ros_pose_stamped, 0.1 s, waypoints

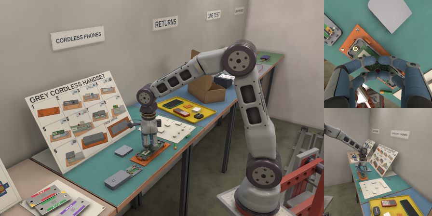R 620 -361 826, -1 0 -100, -31 -95 0, 4, tips 18 -11 131, 18 9 131, -18 8 129, -18 -9 128. Base. Camera 1078 524 1467, -46 -79 -41, -87 50 2
pose: {position: {x: 0.6197, y: -0.3608, z: 0.8257}, orientation: {x: 0.987, y: -0.159, z: -0.007, w: 0.000}}
gripper: {position: 0.0039}
thumb: {thumb_x: 0.0184, thumb_y: -0.0112, thumb_z: 0.1308}
index: {index_x: 0.0184, index_y: 0.0086, index_z: 0.1307}
middle: {middle_x: -0.0184, middle_y: 0.0080, middle_z: 0.1287}
ring: {ring_x: -0.0184, ring_y: -0.0090, ring_z: 0.1284}
base: {forward: 0.0000, left: 0.0000, turn_left: 0.000}

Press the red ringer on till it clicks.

pose: {position: {x: 0.6197, y: -0.3608, z: 0.8417}, orientation: {x: 0.987, y: -0.159, z: 0.005, w: 0.001}}
gripper: {position: 0.0252}
thumb: {thumb_x: 0.0184, thumb_y: -0.0204, thumb_z: 0.1316}
index: {index_x: 0.0184, index_y: 0.0203, index_z: 0.1308}
middle: {middle_x: -0.0184, middle_y: 0.0220, middle_z: 0.1306}
ring: {ring_x: -0.0184, ring_y: -0.0220, ring_z: 0.1303}
base: {forward: -0.0002, left: -0.0001, turn_left: -0.001}
